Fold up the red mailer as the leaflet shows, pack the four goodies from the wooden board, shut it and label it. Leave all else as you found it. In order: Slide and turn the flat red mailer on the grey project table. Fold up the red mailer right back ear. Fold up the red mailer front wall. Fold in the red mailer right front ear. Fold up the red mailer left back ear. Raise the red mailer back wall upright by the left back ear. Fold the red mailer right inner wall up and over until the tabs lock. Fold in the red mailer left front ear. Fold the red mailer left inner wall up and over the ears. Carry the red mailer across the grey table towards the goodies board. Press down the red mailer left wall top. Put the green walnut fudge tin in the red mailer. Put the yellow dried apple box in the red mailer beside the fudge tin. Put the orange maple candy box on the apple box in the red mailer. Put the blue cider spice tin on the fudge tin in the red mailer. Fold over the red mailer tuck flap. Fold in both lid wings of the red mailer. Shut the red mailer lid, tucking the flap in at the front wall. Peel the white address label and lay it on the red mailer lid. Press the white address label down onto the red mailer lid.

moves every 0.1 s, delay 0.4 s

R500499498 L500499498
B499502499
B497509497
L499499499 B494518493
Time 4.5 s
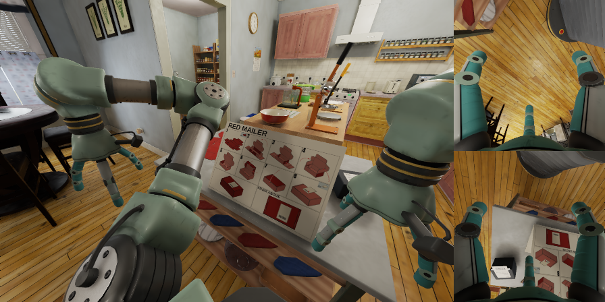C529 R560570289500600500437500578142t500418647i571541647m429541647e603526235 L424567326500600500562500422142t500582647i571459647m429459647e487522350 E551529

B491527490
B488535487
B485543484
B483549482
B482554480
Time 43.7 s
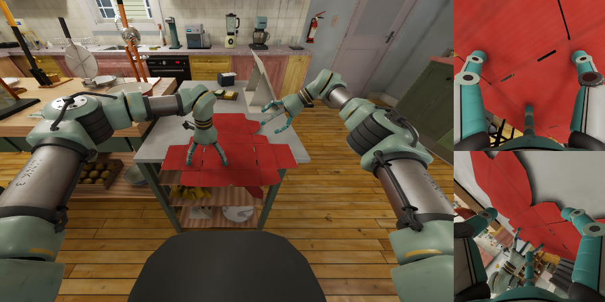C542 R546588393432572513517533407114t500435646i556533646m444533646e586552314 L480607359500599510502490599142t500582647i571459647m429458647e419542318 E500542

R476517491
R472510494 L499504499t500497501
R473503496 L499504499499500500500
R476493497 L499506501494500500500
R479484498 L499508502488500500500
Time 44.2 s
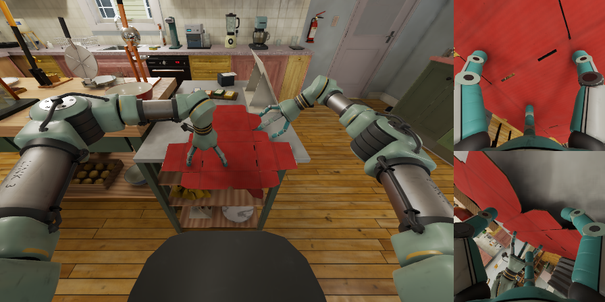C542 R541594390432572512518533407115t500435646i556533646m444533646e590557313 L480607359500598520502480598142t500583647i571459647m429459646e417542317 E500542

R476478498 L499510503485500501500
R471478498i497499501 L499511503484500500500
R465483498 L499511502489500500500
R463489499i496498501 L499511500m501502501
R462499499i495498501 Li497500501
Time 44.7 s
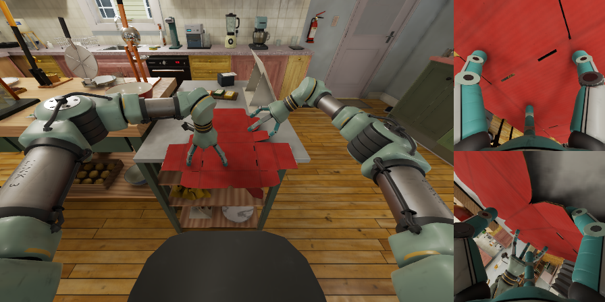C542 R531591390432572513518533407116t500435646i559534646m444533646e587556314 L480607359500600509502491600142t500582646i571459647m429459646e420542318 E500542

R464508499
R471514499i495498501
R478517499i495499501 Li497501501
R486516499i496499501
R490514499
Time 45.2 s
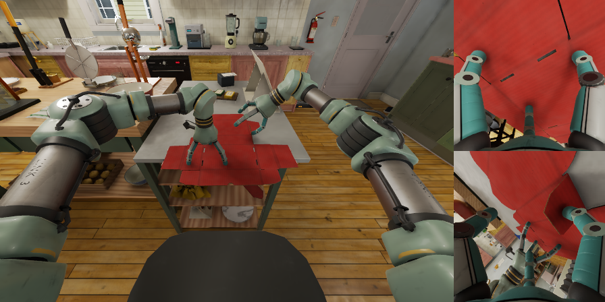C542 R515588390432572512518533407115t500435646i558533646m444533646e580555317 L480607360500600501502499600142t500582647i572458646m429459646e423543319 E500542

R493501499i499500500 Lm501503501
R495486498i501500500 Lm501503502
R498473490500502501500 Li496502502
R501470479499505502500i502501499
R506479466499509503500 L499511498498500501500
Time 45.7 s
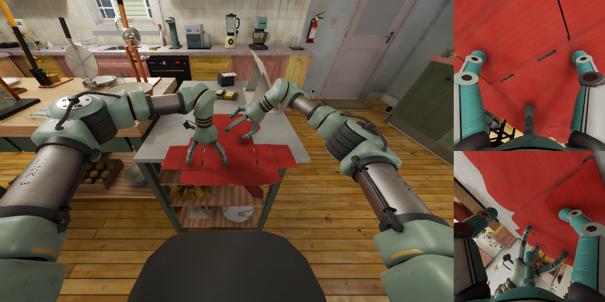C542 R508594389432572512518533407112t500435646i553531647m444533646e576559318 L480607360500600501502499600142t500582647i572458646m429458646e423543319 E500542

R509490457499511504500i502501499
R510500449498513505500i502501500 L499507498m501503501
R511502442498515506500 L499500499
R511502437498516506500 L499494504t500497501i496502502
R512501433498516507500 L500490514m501503500
